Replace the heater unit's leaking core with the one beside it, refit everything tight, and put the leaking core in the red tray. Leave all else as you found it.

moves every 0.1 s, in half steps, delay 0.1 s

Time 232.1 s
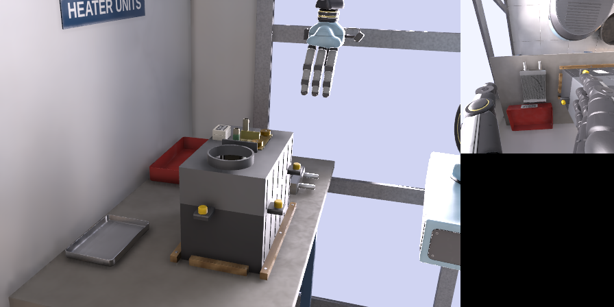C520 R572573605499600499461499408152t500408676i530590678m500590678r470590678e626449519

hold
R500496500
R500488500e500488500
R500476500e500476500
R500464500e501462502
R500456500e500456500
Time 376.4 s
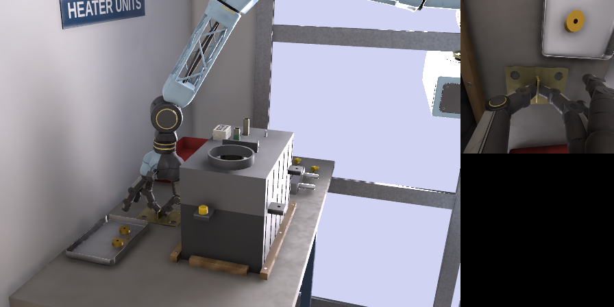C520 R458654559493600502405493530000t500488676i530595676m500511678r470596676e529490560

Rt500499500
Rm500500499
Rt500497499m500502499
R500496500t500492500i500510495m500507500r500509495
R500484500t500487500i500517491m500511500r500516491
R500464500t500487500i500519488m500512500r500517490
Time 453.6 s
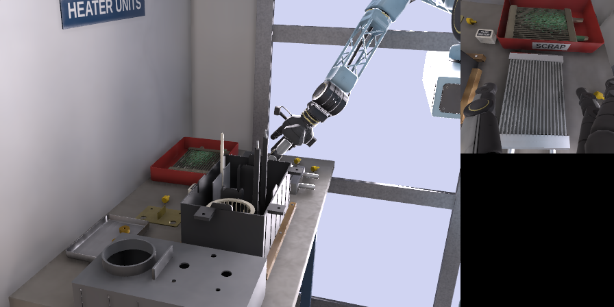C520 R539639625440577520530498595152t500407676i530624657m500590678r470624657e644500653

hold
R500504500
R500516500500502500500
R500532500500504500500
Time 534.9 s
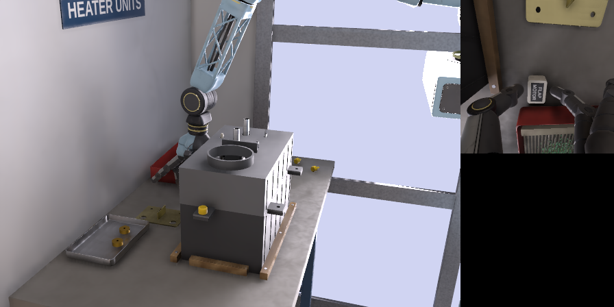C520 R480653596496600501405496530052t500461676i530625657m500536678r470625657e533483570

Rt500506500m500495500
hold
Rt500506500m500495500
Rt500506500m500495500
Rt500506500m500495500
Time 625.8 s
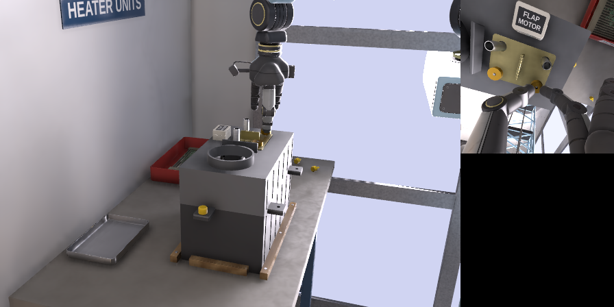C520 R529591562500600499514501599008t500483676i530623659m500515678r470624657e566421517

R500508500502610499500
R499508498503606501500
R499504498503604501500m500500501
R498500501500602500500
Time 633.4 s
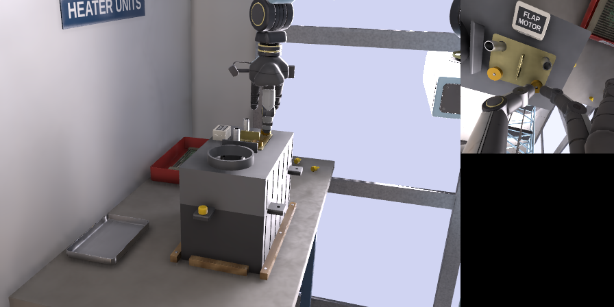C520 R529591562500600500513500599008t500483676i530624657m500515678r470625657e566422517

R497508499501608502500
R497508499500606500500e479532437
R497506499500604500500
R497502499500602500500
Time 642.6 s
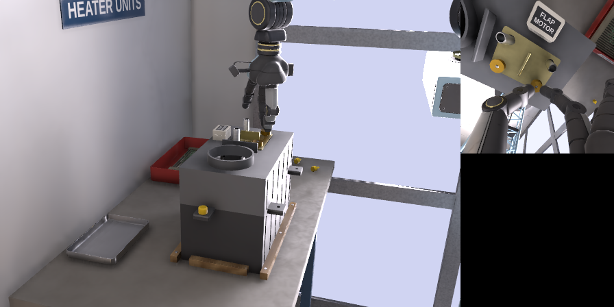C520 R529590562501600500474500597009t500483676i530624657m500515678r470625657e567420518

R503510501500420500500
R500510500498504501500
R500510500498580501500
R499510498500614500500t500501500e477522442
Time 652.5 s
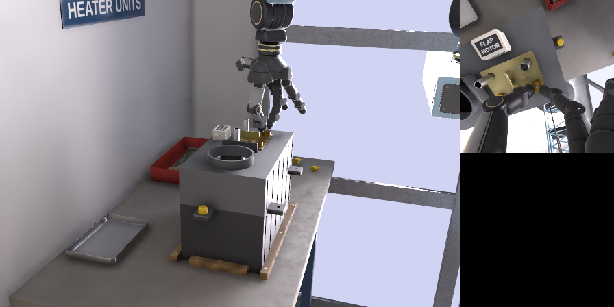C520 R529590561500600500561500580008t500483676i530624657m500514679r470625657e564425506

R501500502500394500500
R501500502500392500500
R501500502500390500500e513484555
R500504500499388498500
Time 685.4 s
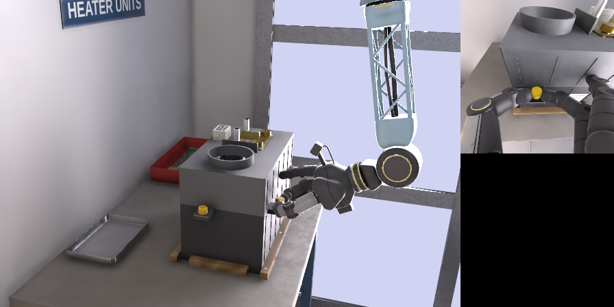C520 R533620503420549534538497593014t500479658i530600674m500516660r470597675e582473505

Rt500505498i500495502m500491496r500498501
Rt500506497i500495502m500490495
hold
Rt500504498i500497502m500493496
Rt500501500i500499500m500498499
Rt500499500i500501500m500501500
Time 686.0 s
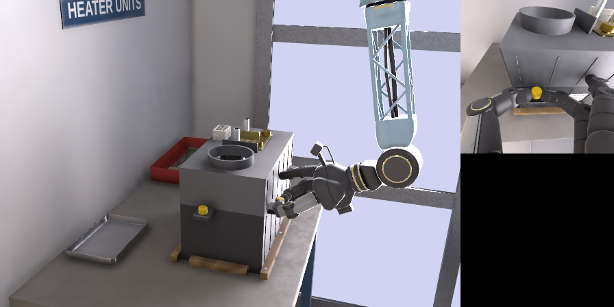C520 R533620503420549534538498592013t500479658i530599674m500515660r470595676e582474505

Ri500500499
Rt500498500i500499500
Ri500499500m500500499
Rt500495501i500499501m500503500
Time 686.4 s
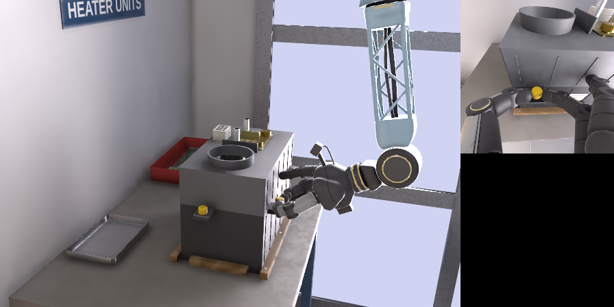C520 R533620503420549534538498592016t500478657i530600673m500517661r470595676e582474505

Rt500491501i500505498m500509499r500511494
Rt500489502i500514492m500509500r500519489
Rt500489502i500523485m500505500r500520488
Rt500491502i500519486r500517488
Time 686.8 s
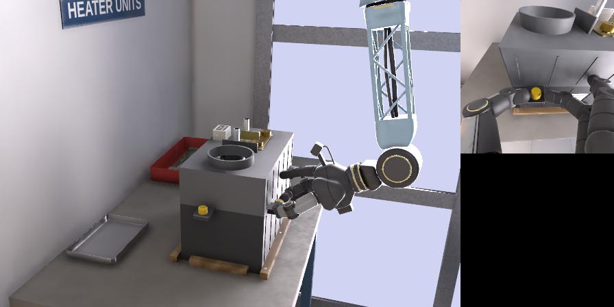C520 R533620503420549534538498593027t500474657i530605671m500524660r470605671e582474505

Rr500511492
R499502498t500494502r500508494
R497488499t500501501i500503497
R497476497t500505500i500503497
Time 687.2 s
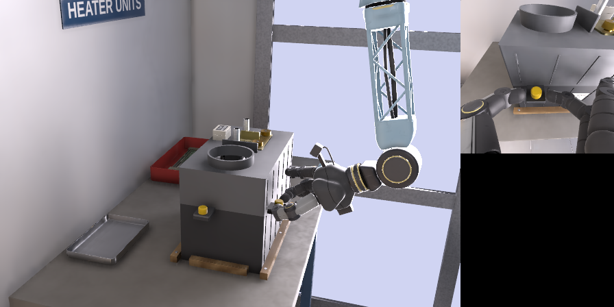C520 R533621503420550533537498593036t500466658i530619662m500526660r470623659e582474505

R490472485498500501500t500506500i500503497r500500499
R483480474i500506495
R482492471496500500500r500501499
R485504478i500508493r500503497
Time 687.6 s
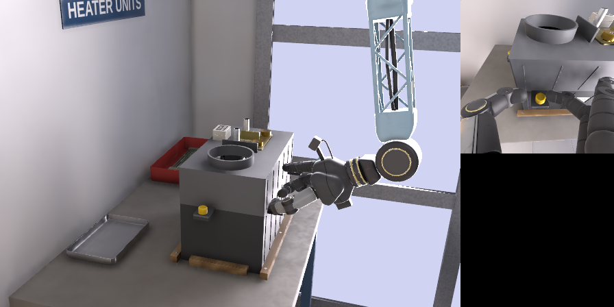C520 R531616500420549533537498593032t500471658i530618663m500526660r470621660e583470504

R492512490i500503497r500503497
R499516496t500501499r500505496
R501518497
R501520497
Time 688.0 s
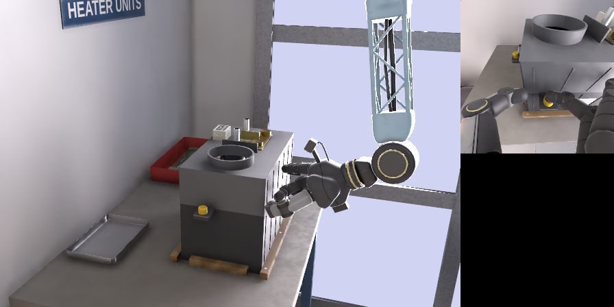C520 R529617497420550533537499593031t500472658i530624657m500526659r470620661e583471503

hold
hold
R504516499t500499500m500500502r500502498
R506504498m500500503
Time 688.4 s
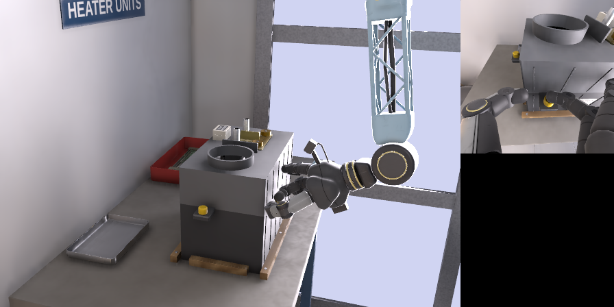C520 R529617497420550533537498593031t500472658i530625657m500526658r470624658e583471503

R510486498m500501503
R516464502497498499500
R526446516496496495500
R544462545494490485500m500500499
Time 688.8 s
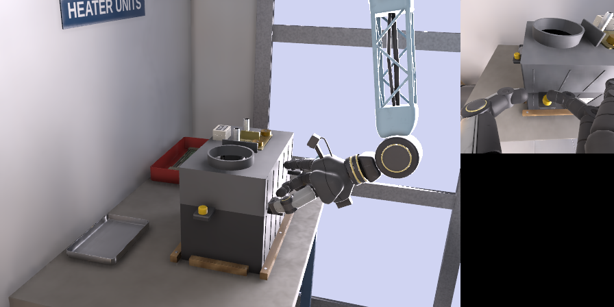C520 R531613497420551532536499593032t500471658i530625657m500527661r470623659e584468504

R560490575491486478500
R570512595491482471500
R573518598492480469500
R574522595494480468500
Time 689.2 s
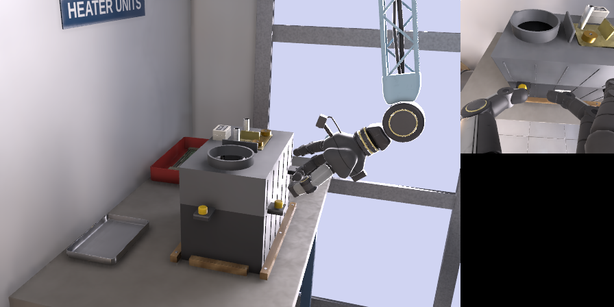C520 R543611511426564521527499596032t500471658i530625657m500527660r470623659e590455518

R572524594496480467500
R571526597496480467500
R571528597496478467500
R568528600498480467500
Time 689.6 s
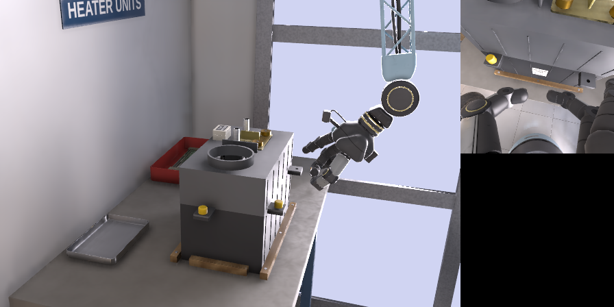C520 R558616529439579509513499599032t500471658i530625657m500527660r470623659e597448539

R563528600499480466500
R558528602501480465500
R553528606501478465500
R548528610503478464500
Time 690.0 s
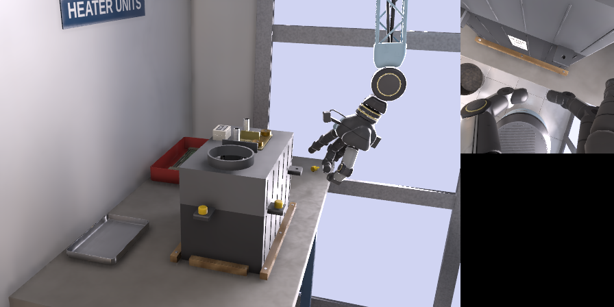C520 R571622549458591501498498600032t500471658i530625657m500527660r470623659e605445558

R542528610504480466500
R533526612506480465500
R528526614508480467500
R522526614508480467500
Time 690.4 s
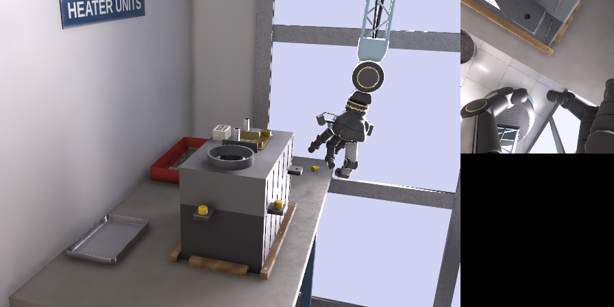C520 R580628571480598498482498598032t500471658i530625657m500527660r470623659e611446571

R516528612511480468500
R509528615511480468500
R502528613513480469500e472548511
R498526615514480471500e470554510
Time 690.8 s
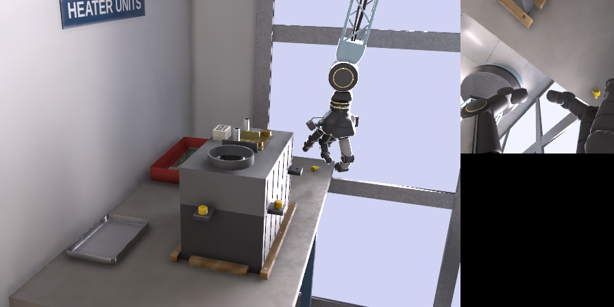C520 R584634594502600502468498595032t500471658i530625657m500527660r470623659e610452576

R494526614514480471500
R491528613515480473500
R488530612517480472500
R488530612519478473500
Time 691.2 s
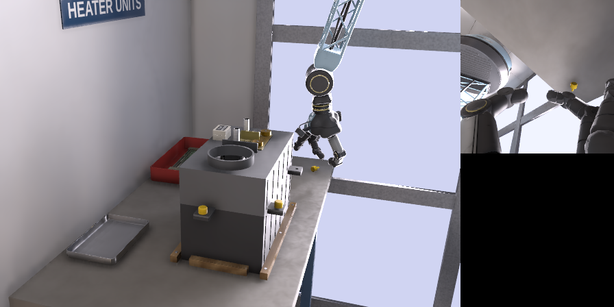C520 R583639617520597512455498589032t500471658i530625657m500527660r470623659e605463580

R488532610520478475500
R489536603519480477500e461588494
R492538594518482480500
R492536566514486486500
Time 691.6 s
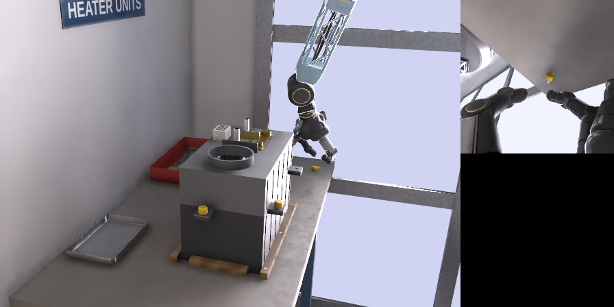C520 R583646640535590526443498582032t500471658i530625657m500527660r470623659e597480580

R492530535510492492500
R494520511
hold
hold
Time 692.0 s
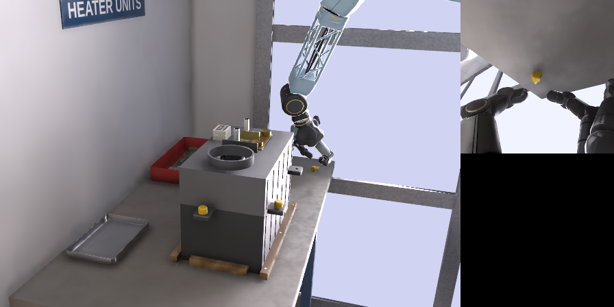C520 R582651647538587532439498579032t500471658i530625657m500527660r470623659e594491580

hold
hold
hold
R499506498500502500500
R499516496500508500500
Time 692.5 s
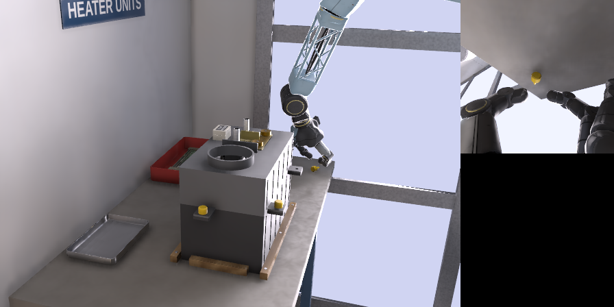C520 R582651647538587533439497579032t500471658i530625657m500527660r470623659e593491579

R498532494500510500500
R496540495500510500500
R499538496500506500500
R499526498500504500500
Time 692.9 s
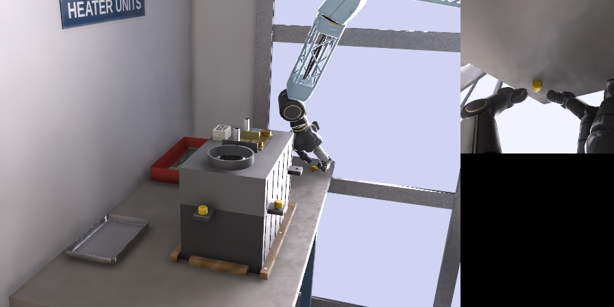C520 R581656646540587531443497582032t500471658i530625657m500527660r470623659e593497580

hold
R500504500
hold
Ri500498502
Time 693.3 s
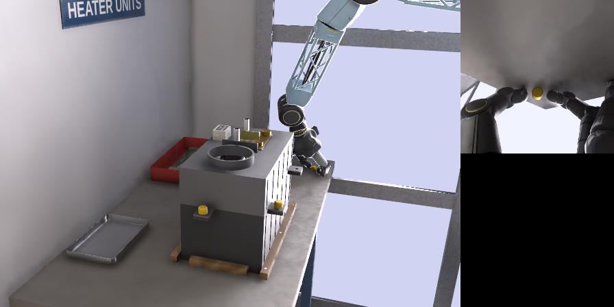C520 R581659646540587530445496583032t500471658i530626656m500527660r470623659e592500580

hold
Rt500503500m500496500r500502498
Rt500505500i500499501m500495500
Rm500495500
Rm500495500
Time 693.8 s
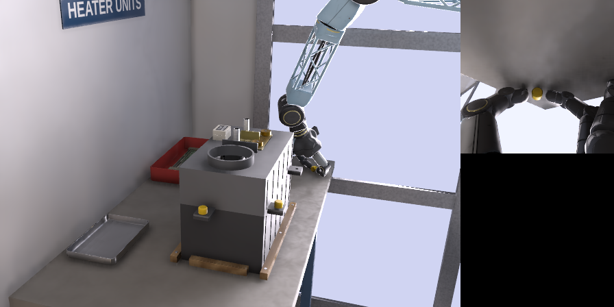C520 R581659646539587531445496583028t500473658i530626656m500524660r470622659e592500580

Rt500503500m500495500
Rm500495500
Rt500503500m500495500
Rt500504500m500495500
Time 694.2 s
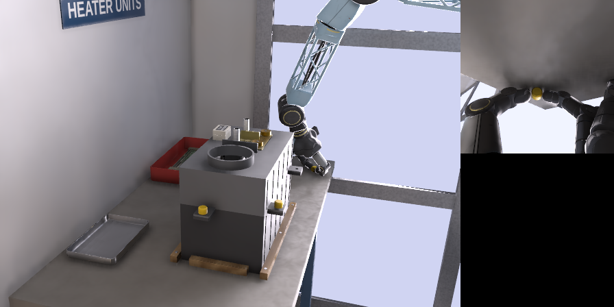C520 R581659646539587531445496583018t500477658i530626656m500518660r470622659e592500580

Rt500500499i500498502m500498498
Rt500502498i500495504m500495496r500500499
Rt500504497i500493506m500491495r500496504
Rt500505497i500493506r500493506
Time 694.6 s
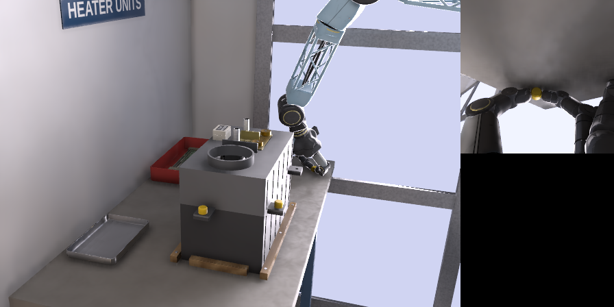C520 R581659646539587531445496583016t500477658i530626656m500516660r470621660e592500580

R500500500t500506497i500493506m500491496r500492506
R502496499i500493506r500493505
R502488499i500493506r500494504
R502480499i500493506m500491497r500494504
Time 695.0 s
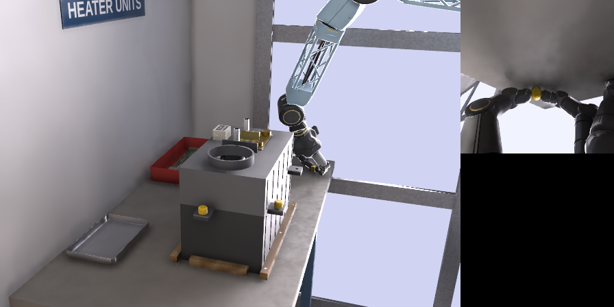C520 R581659646539587531445496583014t500478657i530624658m500515659r470612667e592499580

R500472500i500492506r500494504
R500468500t500504499i500492506m500494498r500494504
R500474500t500503499i500492506m500497499r500497502
R500484500i500492505r500501499
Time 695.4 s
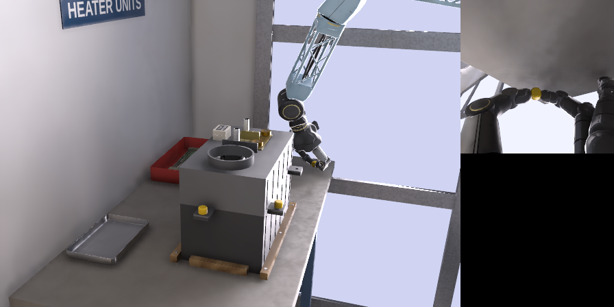C520 R581654646540587530445497583014t500478657i530615665m500515660r470605672e593495580

Ri500493505r500503498
Ri500495503m500496498
hold
R500498500
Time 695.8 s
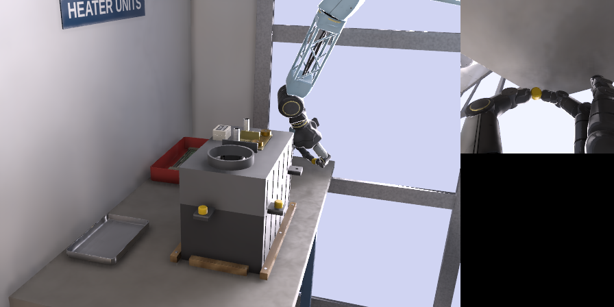C520 R581652646540587530445497583015t500478658i530606671m500516660r470607671e593494580

R500486500
R500468494499502503500i500499500e510466503
R495450465493508514500e525428509
R489440435486518525500i500498501m500495498e542402518
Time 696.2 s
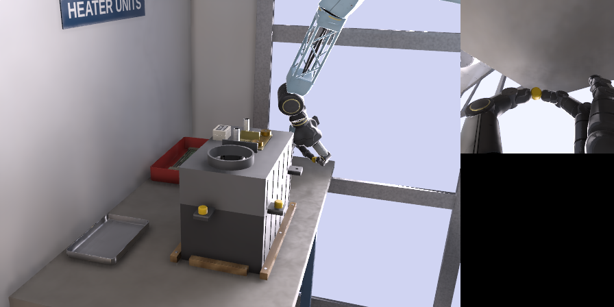C520 R581649646540587529445497583015t500478658i530604672m500516660r470607671e594491580

R486438411481524533500i500496502m500494497r500499500
R483444397479528540500t500504498i500494503m500493496r500498501
R481448391479530545500t500505498i500494503m500492496r500496502
R482452389480530547500m500492496r500495503
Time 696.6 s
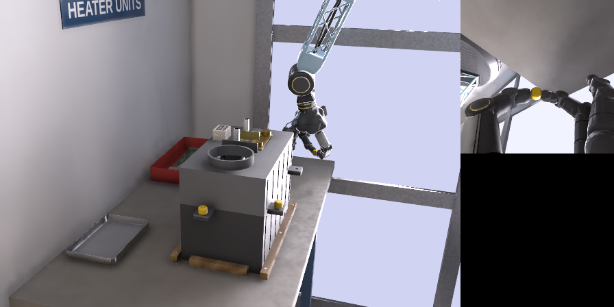C520 R578638630524596516458495591015t500478658i530600674m500516660r470606671e603470582

R481452387482530548500t500506497i500497501m500491496r500495503
R481454387485530549500r500496502
R478454386488530550500t500507497i500498501m500490496
R478456386488530550500r500498501
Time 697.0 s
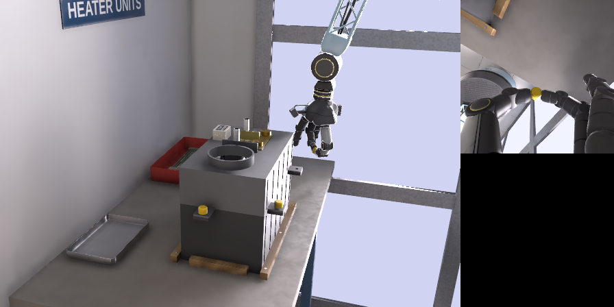C520 R573628607493600504479494598014t500478658i530595676m500515660r470601674e615452584

R478458386492530550500r500498501
R479460388494528550500e516476492
R480462390498526548500e494490481
R482466395499526546500
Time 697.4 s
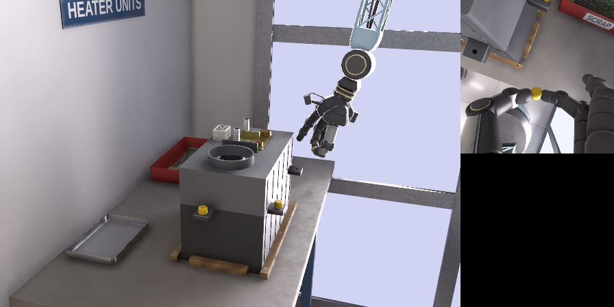C520 R568619585462592505501495600014t500479658i530595676m500516660r470598675e621443582

R483470402502526544500
R482476406504526542500
R484482412505522539500
R489494433505518530500
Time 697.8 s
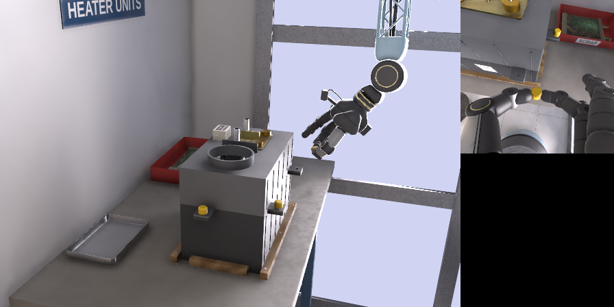C520 R564612566438577516521496598014t500479658i530594676m500516660r470598675e614446576

R494504457506512519500
R496508478503506512500
Rt500505498m500491496r500499500
Rt500503498m500494497
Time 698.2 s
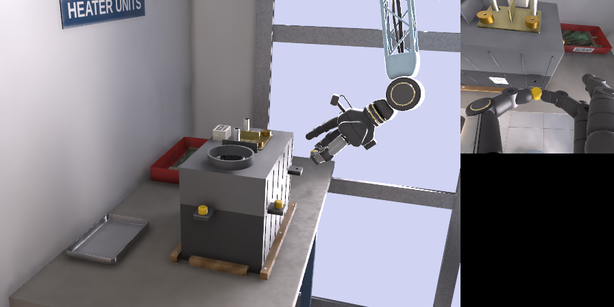C520 R562611556430567524530497595014t500479658i530594676m500516660r470598675e605454572

R501500502500500500500t500503499i500503498m500495498r500500499
Ri500505498r500503498
R494500502501500502500i500506497r500504498
R486502503503500507500i500505498r500504498
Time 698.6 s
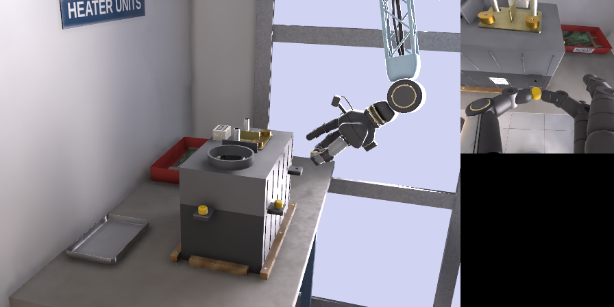C520 R562612556429566525530497595014t500478658i530597675m500516661r470597675e605455572

R472504507503500514500
R459508510506500521500
R455510511507500523500
R464516508506500519500r500501500
